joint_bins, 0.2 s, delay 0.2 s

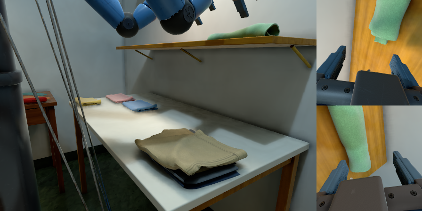R joints -6 36 109 -4 -104 -87, 684 -173 522, 67 0 -75, 75 0 67, 94. L joints -19 39 104 -12 -102 -78, 683 60 521, 67 0 -75, -75 0 -67, 94. Torso joints 836. Base. Camera -43 -679 350, 52 82 -25, 84 -54 0

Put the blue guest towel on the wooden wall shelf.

129 128 128 129 128 128 255 127 129 127 127 128 128 254 128 122 143 128
